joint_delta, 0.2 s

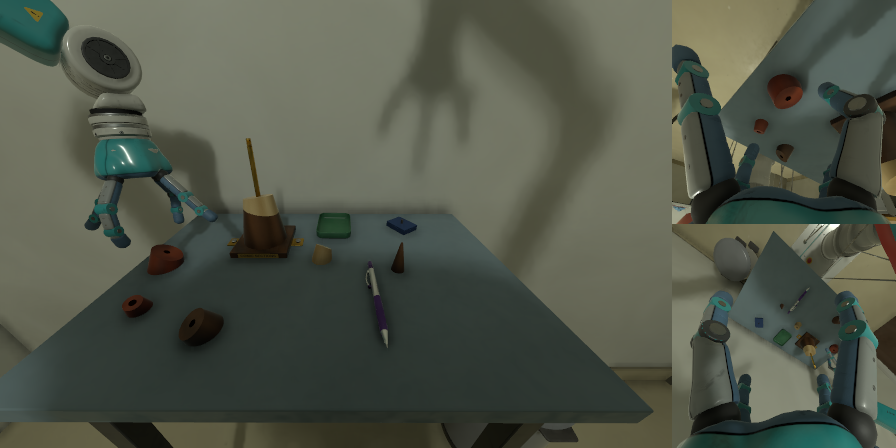R joints 133 48 -89 84 132 -98 -26, 408 -97 432, 0 0 -100, 0 100 0, 126, tips 0 -73 123, 72 0 123, 0 72 123, -72 0 123. L joints 104 66 -126 98 -56 57 38, 431 329 72, -20 -11 -97, 97 13 -21, 95, tips 0 54 123, 95 0 110, 0 -54 123, -92 0 112. Torso joints 383. Base. Camera 168 12 241, 87 11 -48, 13 -99 0

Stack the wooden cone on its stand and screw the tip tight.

L490493495496497485519501t500500500i502500498m500500500r496500496 B500500500
